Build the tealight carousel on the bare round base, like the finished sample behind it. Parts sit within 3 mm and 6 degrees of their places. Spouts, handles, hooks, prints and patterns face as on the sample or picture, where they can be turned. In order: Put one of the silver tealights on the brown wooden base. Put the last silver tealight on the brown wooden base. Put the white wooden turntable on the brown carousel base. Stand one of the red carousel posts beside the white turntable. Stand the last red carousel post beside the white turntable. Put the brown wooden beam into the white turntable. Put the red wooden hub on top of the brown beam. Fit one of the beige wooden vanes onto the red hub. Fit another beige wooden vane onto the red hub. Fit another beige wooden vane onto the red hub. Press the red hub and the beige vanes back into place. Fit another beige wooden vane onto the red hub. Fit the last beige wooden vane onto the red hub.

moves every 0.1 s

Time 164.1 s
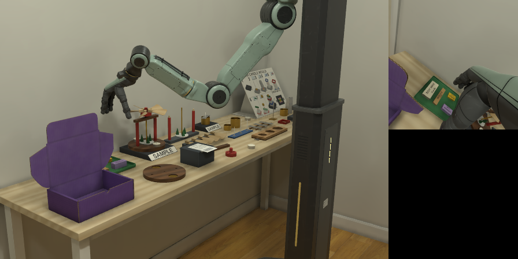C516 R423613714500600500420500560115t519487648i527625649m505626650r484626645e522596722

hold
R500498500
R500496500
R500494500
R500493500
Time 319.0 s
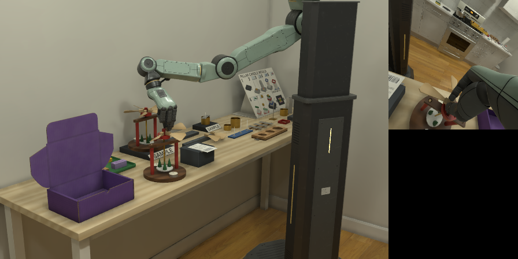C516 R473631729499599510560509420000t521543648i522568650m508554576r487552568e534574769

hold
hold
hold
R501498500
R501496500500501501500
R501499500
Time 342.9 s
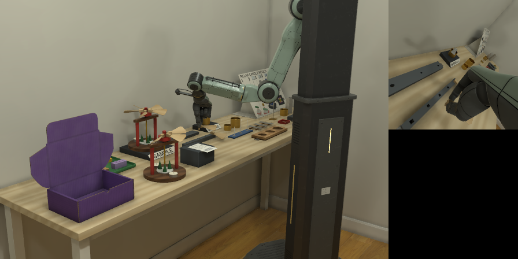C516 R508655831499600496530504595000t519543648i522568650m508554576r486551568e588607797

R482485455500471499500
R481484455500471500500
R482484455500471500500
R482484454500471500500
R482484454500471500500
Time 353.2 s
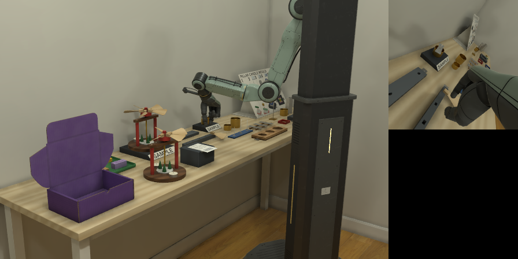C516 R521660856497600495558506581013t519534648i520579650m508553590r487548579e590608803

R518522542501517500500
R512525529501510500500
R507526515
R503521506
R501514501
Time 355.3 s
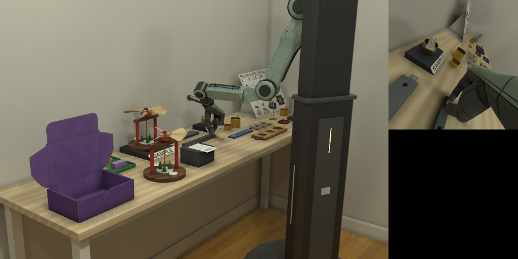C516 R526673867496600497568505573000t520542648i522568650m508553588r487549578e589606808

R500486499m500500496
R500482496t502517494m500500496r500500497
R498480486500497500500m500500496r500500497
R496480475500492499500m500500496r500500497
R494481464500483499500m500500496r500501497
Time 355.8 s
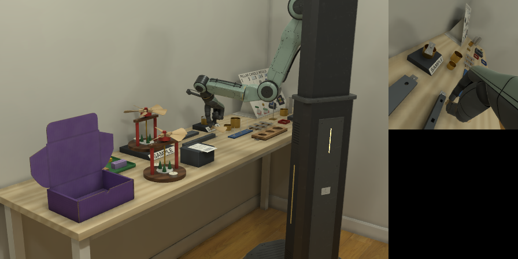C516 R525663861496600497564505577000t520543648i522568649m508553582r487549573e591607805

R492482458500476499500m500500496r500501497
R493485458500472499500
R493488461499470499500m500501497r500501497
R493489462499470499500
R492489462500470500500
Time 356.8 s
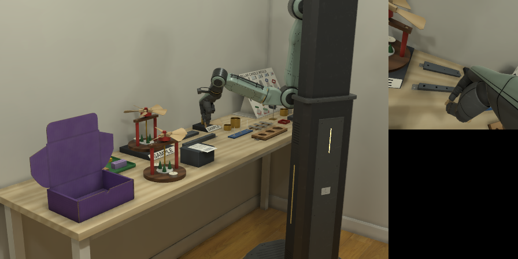C516 R516648819503600498465503594000t520543648i522568649m508554576r487552568e613612794

R488488463500471500500
R487488463499470500500
R487488463499470500500
R486488464499470501500
R485488464499470501500
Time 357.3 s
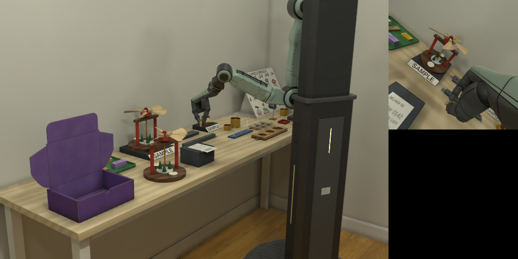C516 R509641797503600501417502555000t520543648i522568649m508554576r487552568e615612793

R484488465500470501500
R483488465500470501500
R482488465499471500500
R482488466499471500500
R481487467499470501500
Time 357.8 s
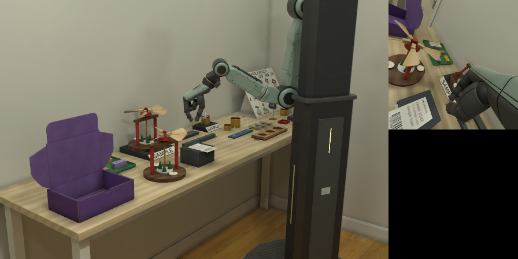C516 R500634778502600504400502502000t519543648i522568649m508554576r487552568e606612792

R480487467499470501500
R480487467499470500500
R479488468499470500500t503516494
R478488468499470501500
R477487469499470501500
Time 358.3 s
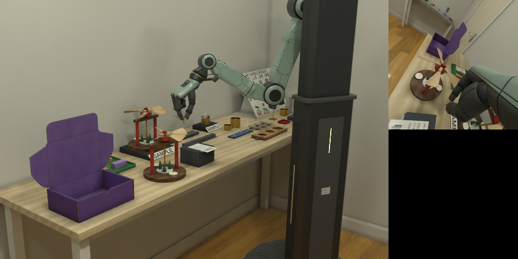C516 R489627759498600504416501447000t520543648i522568649m508554576r487552568e589607789

R477488469498471500500
R477489469498471500500
R476490469499470500500
R476492469499471500500
R476496470498475501500
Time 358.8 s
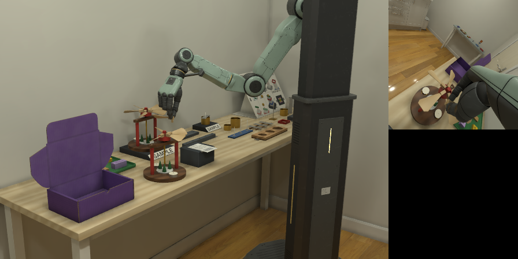C516 R477622743497600503453501412000t520543648i522568649m508554576r487552568e565595784

R477500472498478501500
R479506475499482500500
R482515479499488500500
R487520485499493500500
R494517493499497501500
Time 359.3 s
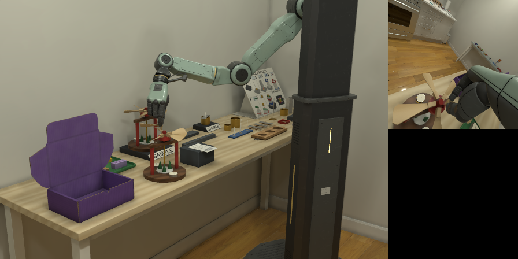C516 R466628729496600500486500401000t520543648i522568649m508554576r487552568e550582778

R498511498
R500505501
R500501501500500500500
hold
hold
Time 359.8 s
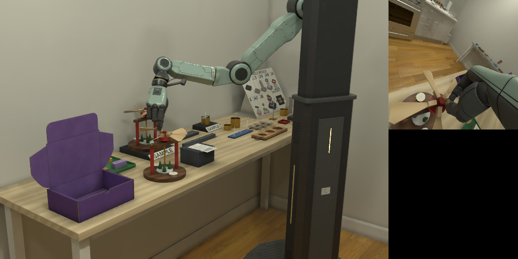C516 R465631728495600500487499401000t520543648i522568649m508554576r487552568e550582778

hold
R501500500501501500500
R501500500502502500500
R500501500503503500500
R499502499504503500500
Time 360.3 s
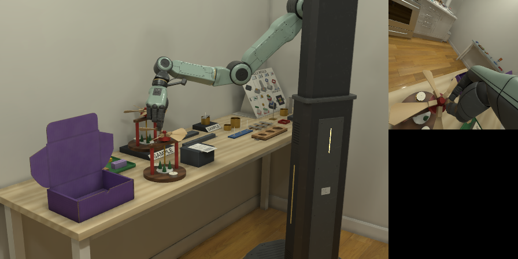C516 R465631728496600502484502401000t520543648i522568649m508554576r487552568e550582778

R500502499505503500500
R500502500504503500500
R500503500503502500500
R500505500
R500505500
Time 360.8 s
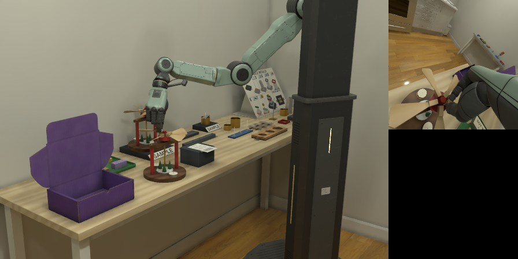C516 R465633728496600509480508402000t520543648i522568649m508554576r487552568e551582776

R500505500t504517495i502485495
hold
R501502500
hold
hold
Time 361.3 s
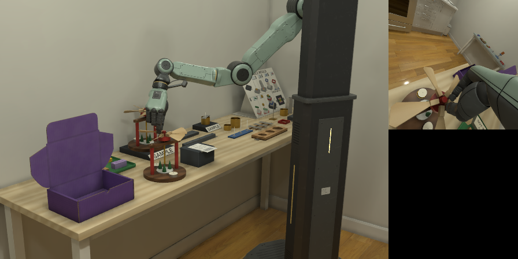C516 R465634728496600509480508402000t520543648i522568650m508554576r487552568e551582776

R501502500500499500500
R501502500500497500500
R500504501499497500500
R499505501499497500500
R499507500
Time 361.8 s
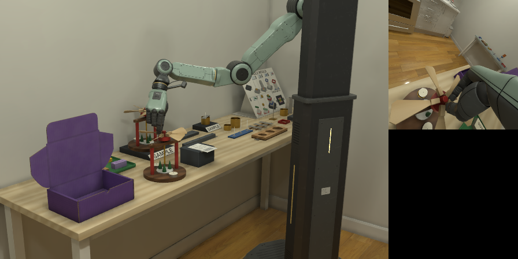C516 R465635728495600508484507401000t521543648i522568650m508554576r487552568e550582776

R500509500
R500511500
R501512500
R501512501
R502514501
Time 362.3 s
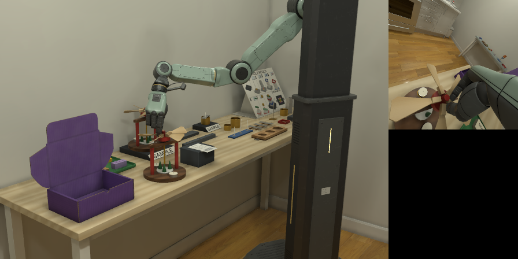C516 R464637728495600507485506401000t520543648i522568650m508554576r487552568e549581776

R502511501t501516494i503484493
R502506501
R502502501
R502499501
R502498500
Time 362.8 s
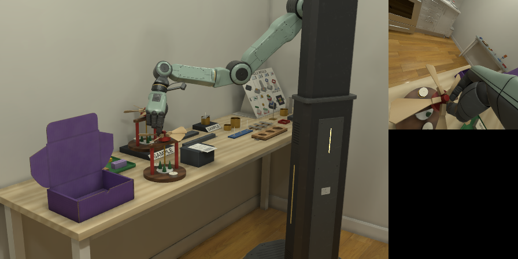C516 R465636728495600508485507401000t520543648i522568649m508554576r487552568e550582776

hold
hold
hold
hold
R500499500500498501500
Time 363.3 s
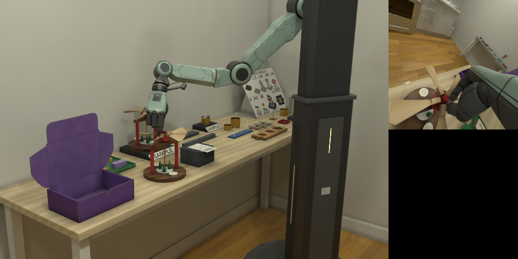C516 R465636728495600508485507401000t520543648i522568649m508554576r487552568e550582776

R500499499501497501500
R500499499501496501500
R500499499501496502500
hold
hold
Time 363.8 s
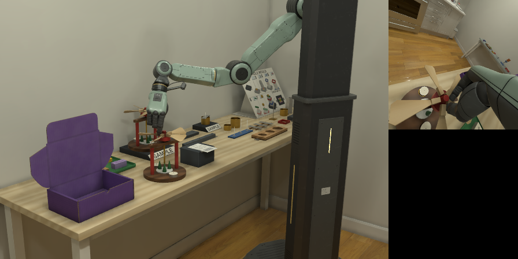C516 R465636728492599509491508401000t520543648i522568649m508554576r487552568e550581775

hold
Rt501508498i501492498
Rt500499500i500499500
Ri500501500
R499499500
R498498500
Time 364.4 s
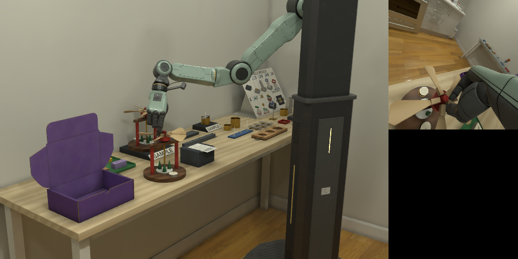C516 R465636728492599509490508401001t519541648i522569649m508554576r487552568e550581775

R498495500
R498493500
R499492500m500500502r500499502
R500494500t500499501i499502501m500497505r500497507
R500497500i499503501m500499509r500497508
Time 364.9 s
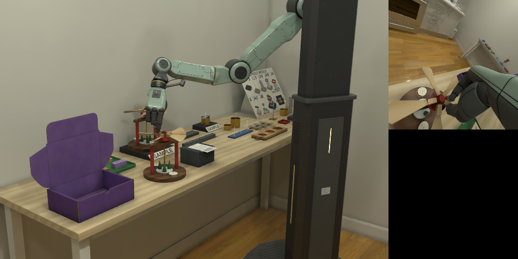C516 R464632728492599509490508401001t519541648i522570649m508553578r487551570e549580775

Rt500498501m500500505r500498508
Rm500500503r500499505
Ri500501500m500500503r500500503
R500498500t500497500i500503500r500500502
R500494500t500494500i499506500m500500503
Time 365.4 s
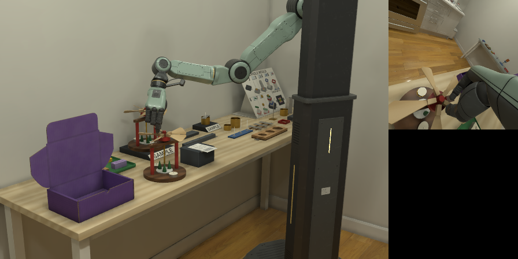C516 R464632728492599509490508401004t519539649i521573650m508552586r487549579e548580775

R500487500t500491500i499509500m500500503
R501479500t500489500i498511500
R505472502t500489500i499511500m500500502
R511466505t500489500i499511500
R517464507t501489500i500511500
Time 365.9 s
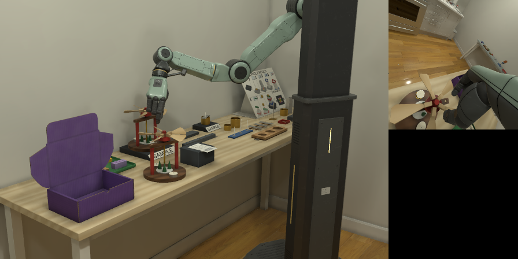C516 R466619729492599509490508401026t519524649i520588650m508552589r487549579e549580775

R522465509t501488500i500511500
R523470510t500488500i500511500
R519475509t500488500i500511500
R514482506t500489500i500511500
R509489504t500489500i500511500
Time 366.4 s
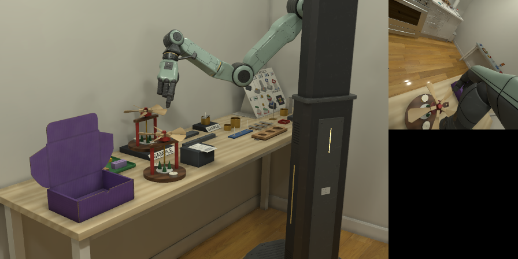C516 R476604733491599509490508401050t519508649i519604650m508552590r487549579e552584777

R505495502t500489500i500511500
R501498501t500489500i500511500
Rt500489499i500510499
Rt500491498i500508498
hold
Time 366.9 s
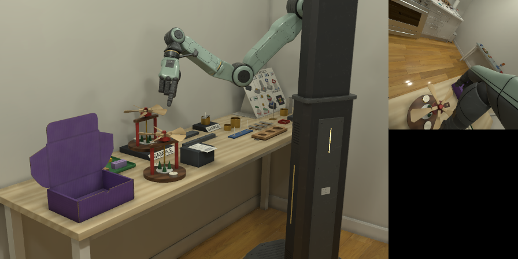C516 R478602733492599509490508401079t519489648i519623649m508552590r487549579e552584777

hold
Rt500499500
hold
hold
hold
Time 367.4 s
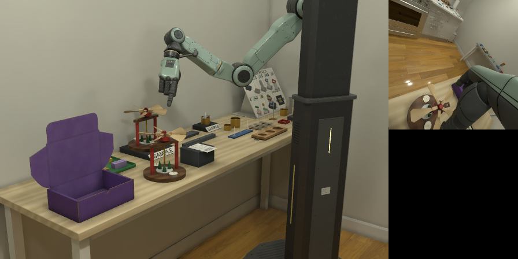C516 R478602733492599509490508401081t519487647i519622649m508552590r487549579e552584777

hold
hold
hold
hold
hold
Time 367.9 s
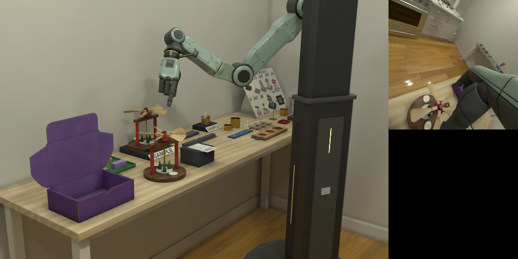C516 R478602733492599509490508401081t519487647i519622649m508552590r487549579e552584777

done
